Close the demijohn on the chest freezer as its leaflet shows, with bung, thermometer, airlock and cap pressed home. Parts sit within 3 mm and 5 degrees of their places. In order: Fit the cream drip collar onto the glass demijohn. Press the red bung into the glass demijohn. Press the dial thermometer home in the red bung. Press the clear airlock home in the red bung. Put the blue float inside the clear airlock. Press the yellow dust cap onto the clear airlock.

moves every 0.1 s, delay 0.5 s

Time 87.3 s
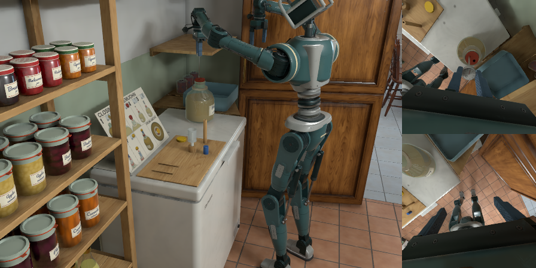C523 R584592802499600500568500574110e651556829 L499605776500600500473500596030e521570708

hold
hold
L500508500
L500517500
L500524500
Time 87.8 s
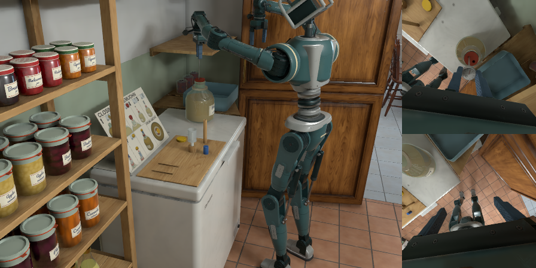C523 R584592802499600500568500574110e651556829 L499609776500600500473500596030e521572707

L500526499
L500527499
L500527500e496511497
L500527500e497509498
L500527500e497510497
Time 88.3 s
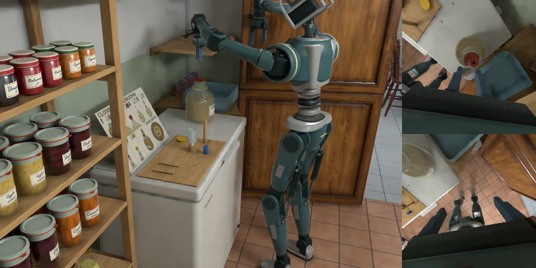C523 R584592802499600500568500574110e651556829 L499613776500600500473500596030e520574706

L500525499
L500521499
L500515500
L500511500
L500510500
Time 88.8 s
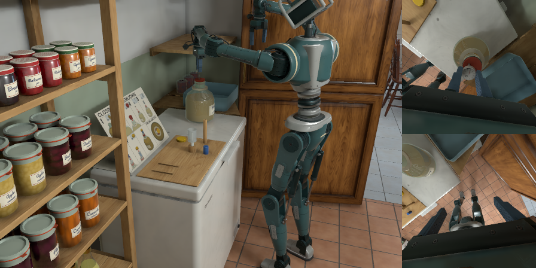C523 R584592802499600500568500574110e651556829 L499630776500600500473500596030e517581704

L500510500
L500511500
L500514499
L500514499499500499500
hold
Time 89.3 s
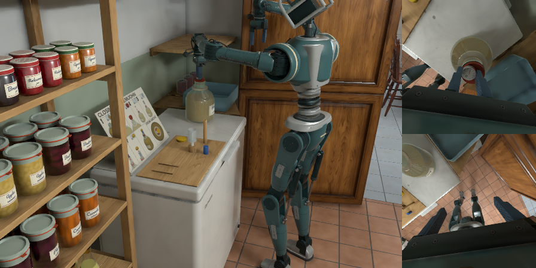C523 R584592802499600500568500574110e651556829 L499638776500600500473500596030e516585703

hold
hold
L500510499
L500506499
L500502499
L501499499
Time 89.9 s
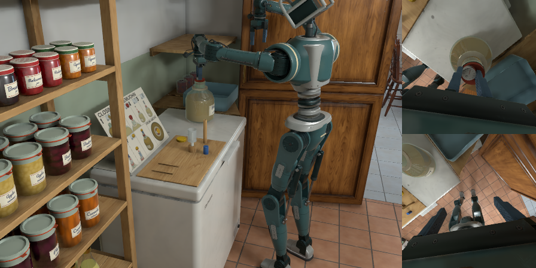C523 R585592802499600500568500574110e652556829 L499638776499600501473499596030e516586703

L501498499
hold
hold
L500498499499500499516
hold
L501498500499500500500
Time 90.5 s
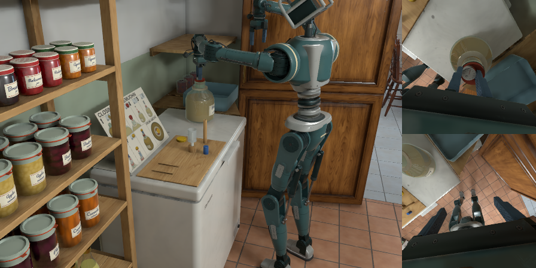C523 R584592802500600500568500574110e651556829 L499638776499600501473499596030e516586703

hold
hold
hold
L500492500500500500520
L499482498
L499476490e499486491
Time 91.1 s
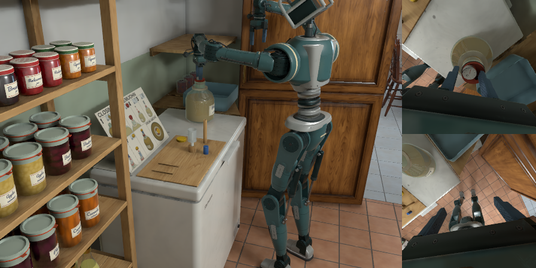C523 R584592802499600500568500574110e651556829 L499637776500600500473500596046e516585703

L499478479
L497490465
L496503454
L496509449
L496510449
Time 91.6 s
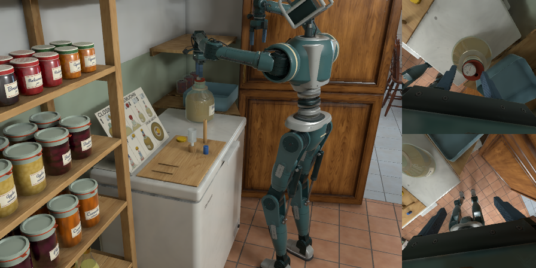C523 R584592802499600500568500574110e652556829 L499631774500600500473500596065e516582702

L497510449
L497510449e504505451
L496510449e508504451
L496510449
L496509449
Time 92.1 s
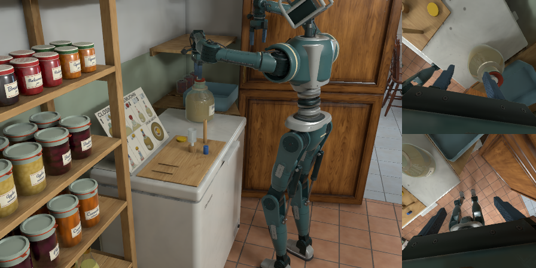C523 R584592802499600500568500574110e652556829 L497630753499600500473500596066e513582683

L496509450
L496510450
L497510449
L497509449
L496509450
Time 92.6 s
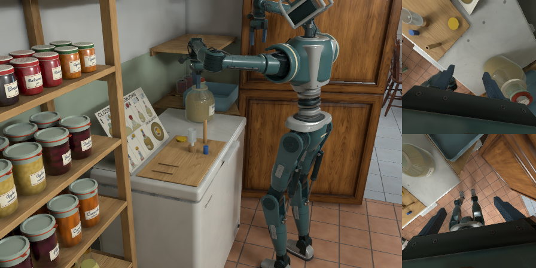C523 R584592802499600500568500574110e652557829 L495636722500600500473500596066e517587651

L496510450
L496510449
L496511450
L496515453
L497524463
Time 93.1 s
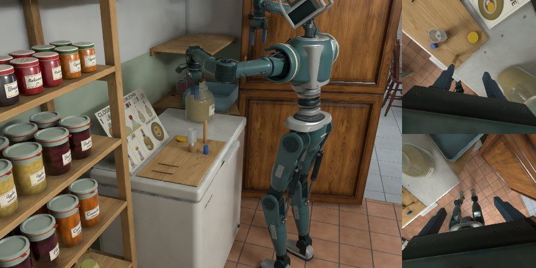C523 R584592802499600500568500574110e652557829 L493641697500600500473500596066e526592633

L498532474
L499530486
L500521495
L500510499e501503500
L500503500
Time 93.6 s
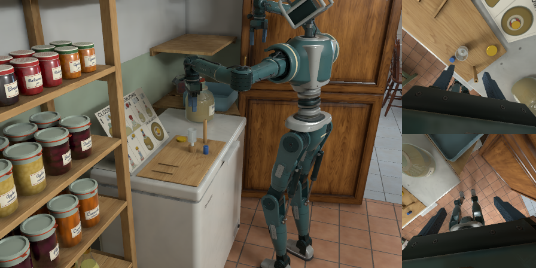C523 R584592802499600500568500574110e651557829 L491650669500600500473500596066e543596616

hold
hold
L500508500
L500516500
L500521499
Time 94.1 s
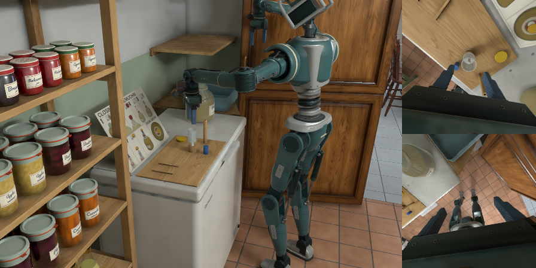C523 R584592802500600500568500574110e651557829 L491660665500600499473501596066e545596615

L500523499
L500521500
L500518500
L500516500
L500514499
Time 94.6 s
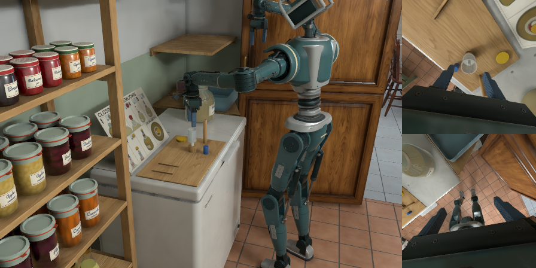C523 R584592802499600500568500574110e651557829 L491665665500600499473501596066e545596615

L500508500
hold
hold
hold
L500500500500500500467
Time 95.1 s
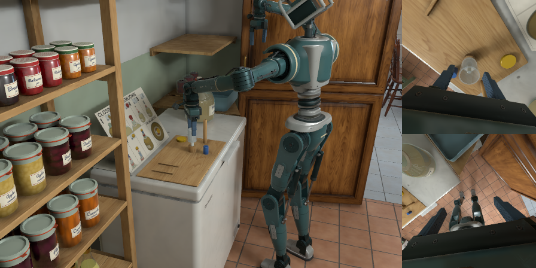C523 R584592802499600500568500574110e651557829 L491675665500600499473501596066e543596617

hold
hold
hold
hold
hold
hold
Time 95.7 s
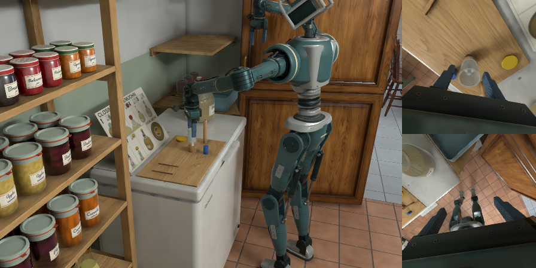C523 R584592802499600500568500574110e651557829 L491676665500600499473501596055e542596617

hold
L500491500
L500480500
L499468500
L500460502
L501458513
L502461526
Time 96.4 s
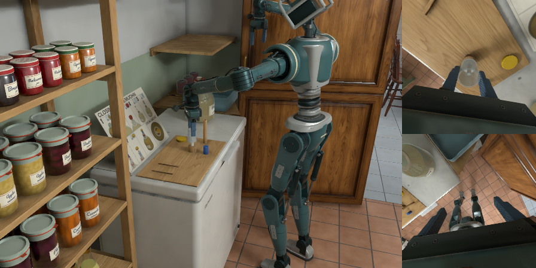C523 R584592802499600500568500574110e651557829 L491676665500600499473501596043e543596617

L503468539
L504476546
L504479549
L504480550e472492529
Re500497500 L504480550e473488532
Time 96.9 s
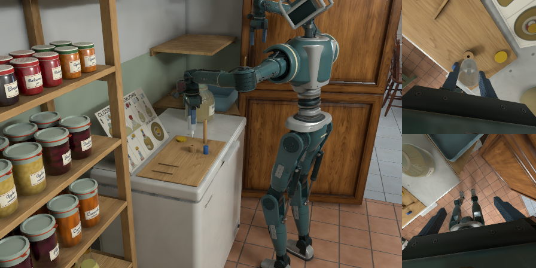C523 R584592802499600500568500574110e651557829 L491656669499600500473500596043e543595617

L504480550
L504479549
L504480549
L504480549
L504480549e484484543
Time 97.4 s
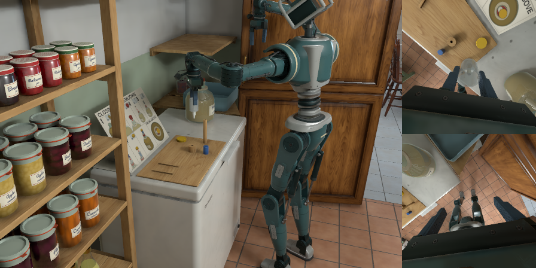C523 R584592802499600500568500574110e652556829 L493643694500600499473501596043e528592631

L504480549
L504480549
L504480550
L504479550
L504479549
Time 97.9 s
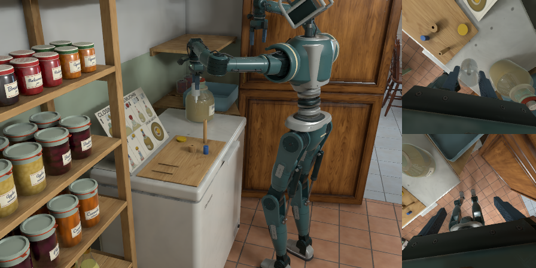C523 R584592802499600500568500574110e652556829 L495633719500600499473501596043e518587649

L504480549
L504480549
L504480549e513485550
L504481548
L504483544
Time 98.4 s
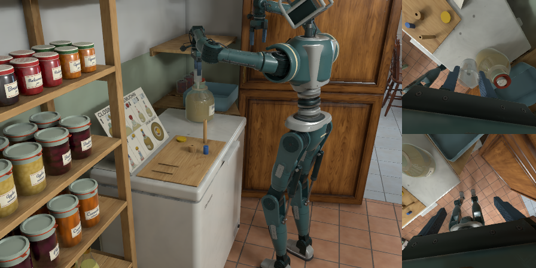C523 R584592802499600500568500574110e652556829 L497621749500600499473501596043e513578680

L502490532
L500497520
L499501508
L500501502
L500500500
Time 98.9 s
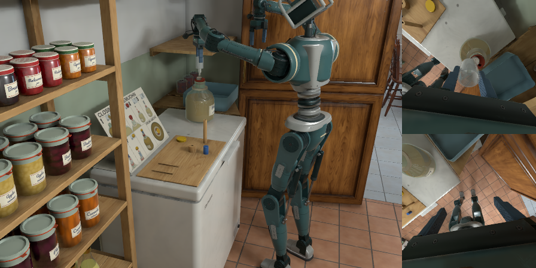C523 R584592802499600500568500574110e652556829 L500610775501600499473501596043e521571708

hold
L500501500
L500508499
L501516499
L501519499
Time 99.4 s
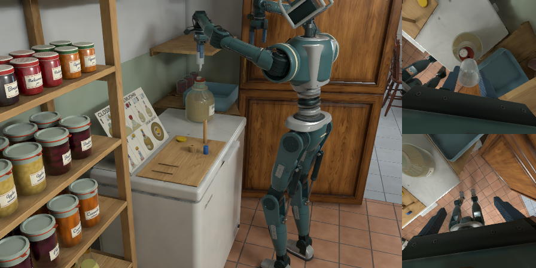C523 R584592802499600500568500574110e652556829 L500608783500600500473500596043e524571714

L501519499
L500516500
L500512500
L500509500
L500507500
L500504500
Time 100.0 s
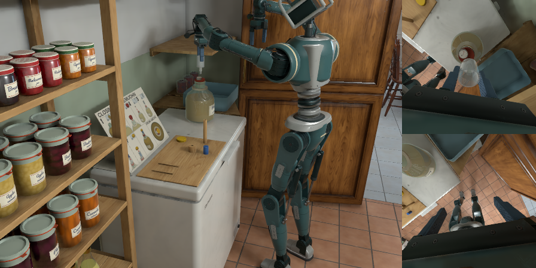C523 R584592802499600500568500574110e652556829 L501615783500600500473500596043e522575712

hold
hold
L500503500
L500507500
L500508500
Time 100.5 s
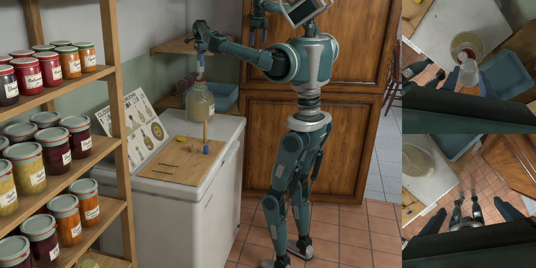C523 R584592802499600500568500574110e652556829 L501621783500600500473500596043e521577712

L500508500
L500508500e499501499
L500511500e499501498
L500514500
L500517500
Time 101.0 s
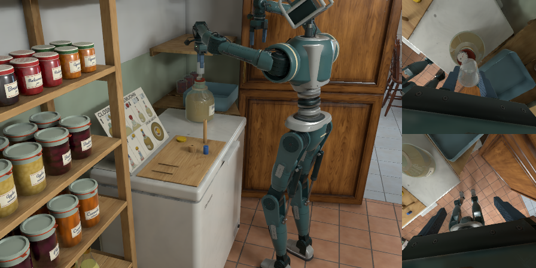C523 R584592802499600500568500574110e652556829 L501623783500600500473500596043e521578711

hold
hold
hold
L499512499
L499507499
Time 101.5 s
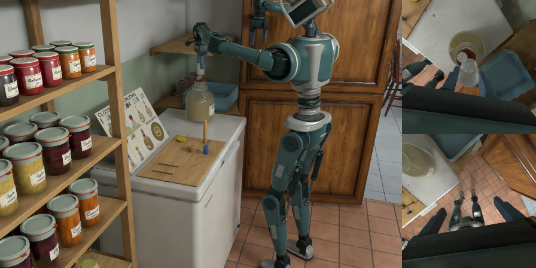C523 R585592802499600500568500574110e652556829 L501624783499600501473499596043e520578711

L500502500
L500498499
L500497499
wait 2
L500497499499500500515
hold
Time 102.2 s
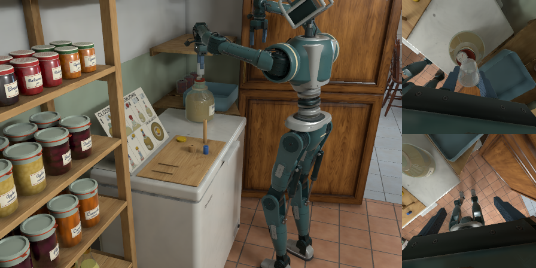C523 R584592802499600500568500574110e652556829 L501624783500600500473500596043e520578711

hold
hold
hold
hold
hold
L500491500500500500489
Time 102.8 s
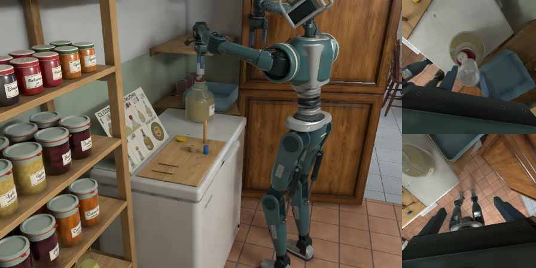C523 R584592802499600500568500574110e652556829 L501623782500600500473500596058e521578711

L500481501
L500471501
L500466498
L501466488
L501473477
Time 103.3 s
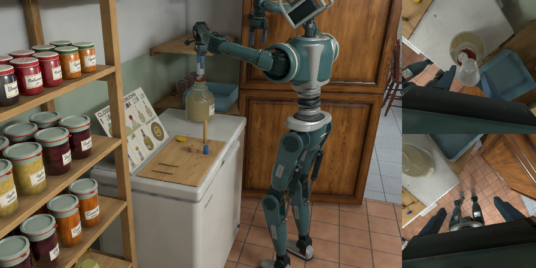C523 R584592802499600500568500574110e652556829 L500621782500600500473500596053e521577711

L501493464e486495461
L502514456e482505449
L502525452e483512446
L503526452
L503526453
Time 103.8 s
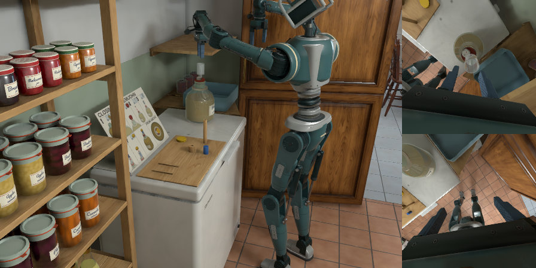C523 R584592802499600500568500574110e652556829 L501605778500600500473500596047e522570709

L503526452
L502526452
L502525452
L503525453
L503525453
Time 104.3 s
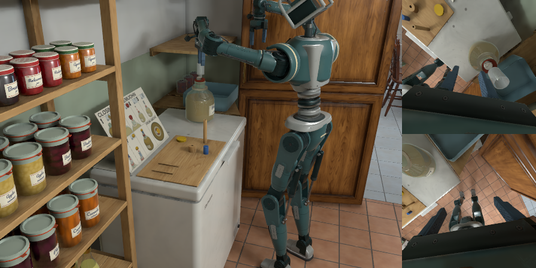C523 R584592802499600500568500574110e652556829 L502616753499600500473500596047e514576680

L503525453
L502525453
L503525452
L503525452
L502525453
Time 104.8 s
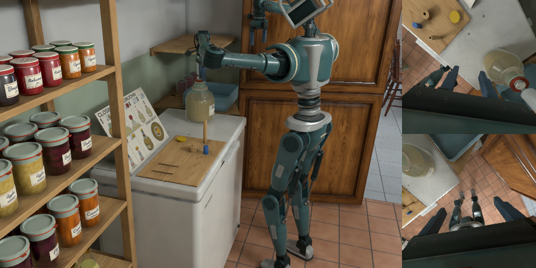C523 R584592802499600500568500574110e652556829 L504630726499600500473500596047e516585653

L502525453
L503525453
L503525453
L502525453e536508472
L502525453e537508475
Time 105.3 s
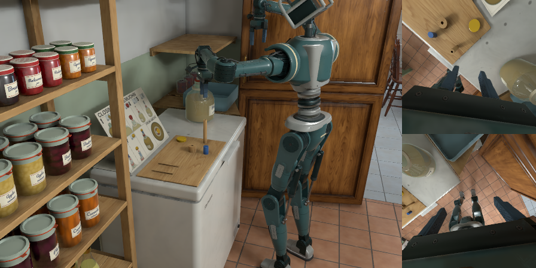C523 R584592802499600500568500574110e652556829 L505644700499600500473500596047e529593630

L502526455e535507479
L502529457e531501483
L502535466500500500500e521501490
L501538477
L500532488
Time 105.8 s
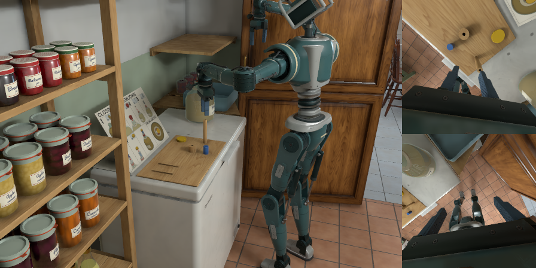C523 R584592802499600500568500574110e652556829 L507658674500600499473500596047e548597613

L500523495
L500511500
hold
L500500500
hold
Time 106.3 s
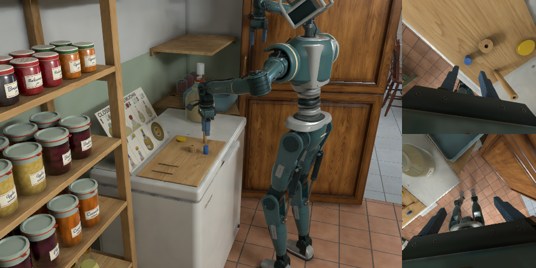C523 R584592802499600500568500574110e652556829 L507676658500600500473500596047e557597608

L500501500
L500507500
L500514500
L501519500
L501521501
L500519500
L500514500
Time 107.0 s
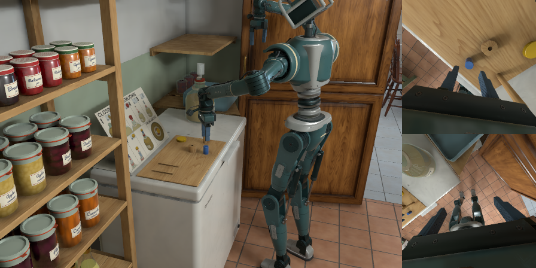C523 R584592802499600500568500574110e652556829 L507679658500600500473500596047e556597609

L500507500
hold
hold
L500500500500500500473
hold
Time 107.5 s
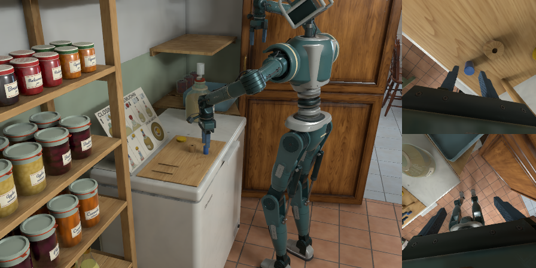C523 R584592802499600500568500574110e652556829 L508689658500600499473501596047e551596611

hold
hold
hold
hold
hold
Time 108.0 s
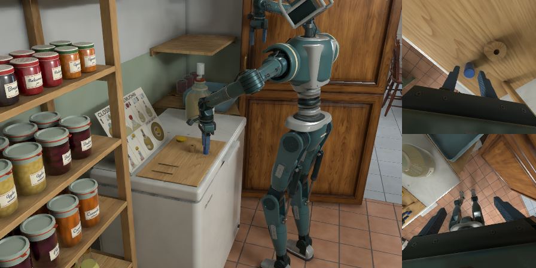C523 R584592802499600500568500574110e652556829 L507690658500600499473501596039e551596611

L500500500500500500494
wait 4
L500491500
L500481501e510503495
L500469503e514505493
L500459507
L500455514
L499455521
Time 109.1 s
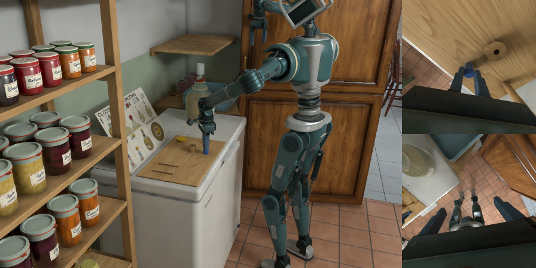C523 R584592802499600500568500574110e652556829 L507689658500600499473501596024e552596611

L498459528
L498464535
L498469541
L498473543
L497475545
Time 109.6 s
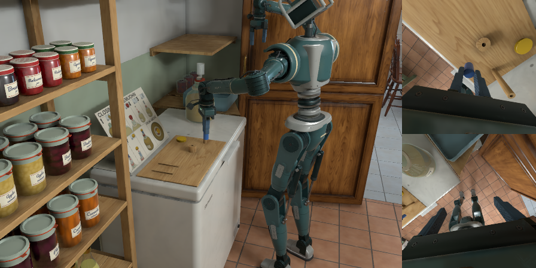C523 R584592802499600500568500574110e652556829 L507667664499600500473500596024e555597609

L497476545
L498476545
L498476545
L497476545
L497476546e474485540
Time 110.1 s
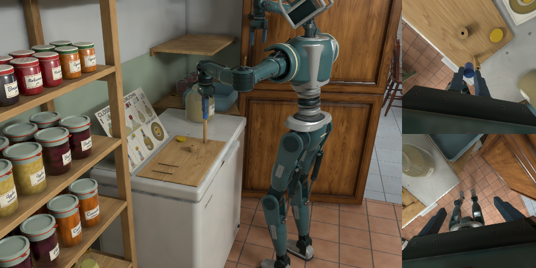C523 R584592802499600500568500574110e652556829 L506652683500600499473500596024e543596616

L498477545e477483542
L498476545e481483541
L498476545
L497476545
L497477545
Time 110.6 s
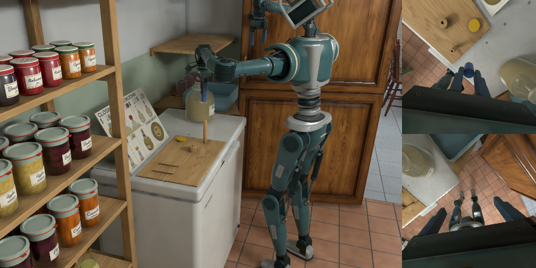C523 R584592802499600500568500574110e652556829 L505639708500600500473500596024e526591634

L498476546
L498476546
L498476545
L497476545
L497476545
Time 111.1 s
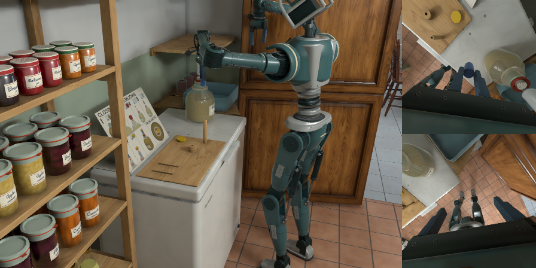C523 R584592802499600500568500574110e652556829 L503624736500600500473500596024e514581663

L498476545e512483550
L498478545e517483549
L497482544
L497489539
L497502526
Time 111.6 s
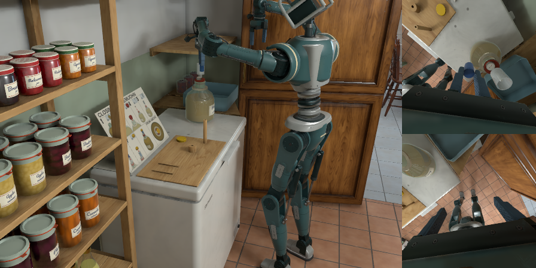C523 R584592802499600500568500574110e652556829 L502611761500600500473501596024e515574690

L497512512
L497510503
L499503501
hold
hold
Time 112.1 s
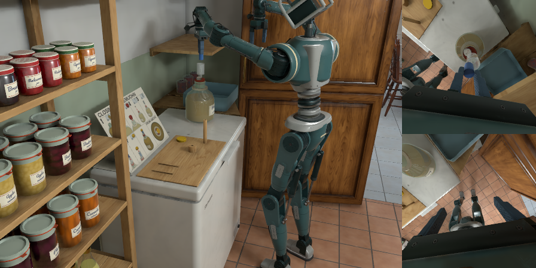C523 R584592802499600500568500574110e652556829 L501603782500600500473500596024e525569714

L500506499
L500512499
L500514499
L500514500
L500513500
